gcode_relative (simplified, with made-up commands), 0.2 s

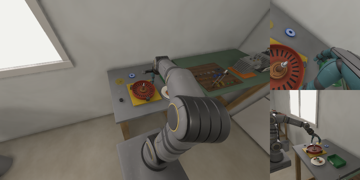R 440 -152 148, 0 0 -100, 91 -42 0, 69, tips 13 -2 105, 18 79 105, 3 80 105. Base. Camera 13 132 593, 62 -23 -75, -34 -94 0

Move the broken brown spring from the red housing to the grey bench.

G91 G1 X12.7 Y25.8 Z-9.4 A-0.2 B-0.1 C-5.6 S69.7
